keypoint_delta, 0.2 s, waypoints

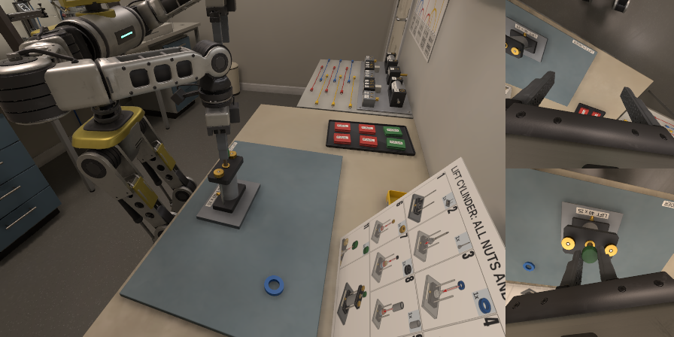R -85 344 534, 0 100 0, -7 0 100, 25. L -94 167 826, 0 100 0, 7 0 100, 110. Base. Camera 526, -3 60 80, 100 5 0

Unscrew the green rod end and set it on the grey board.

R500493500498500524502500475 L500500500 B500500500
